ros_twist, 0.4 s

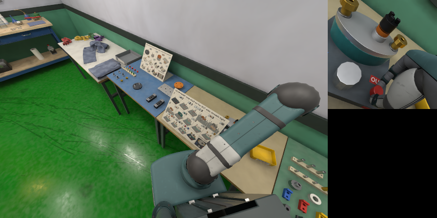R 228 -423 32, 1 5 -100, 31 -95 -4, 6, tips 15 31 124, 16 59 124, 6 45 63. Base. Camera 11 160 818, 59 -12 -80, -20 -98 0

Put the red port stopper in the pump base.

twist: {linear: {x: 0.000, y: -0.001, z: 0.036}, angular: {x: 0.00, y: 0.00, z: 0.00}}
gripper: {position: 0.000}
thumb: {thumb_x: 0.002, thumb_y: 0.014, thumb_z: -0.010}
index: {index_x: 0.003, index_y: -0.014, index_z: -0.011}
middle: {middle_x: 0.000, middle_y: 0.000, middle_z: 0.000}
cmd_vel: {linear: {x: 0.000, y: 0.000}, angular: {z: 0.000}}
